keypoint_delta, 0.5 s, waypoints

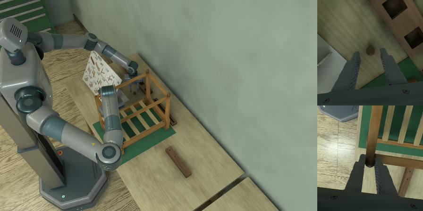R -230 1289 846, 0 100 0, 83 0 56, 21. L -164 1635 1374, 0 100 0, 100 0 7, 44. Base. Camera 2448, 1 80 60, 100 -2 0

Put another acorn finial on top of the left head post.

R500506500518501512484501489 L500500500499500500499500501 B500500500
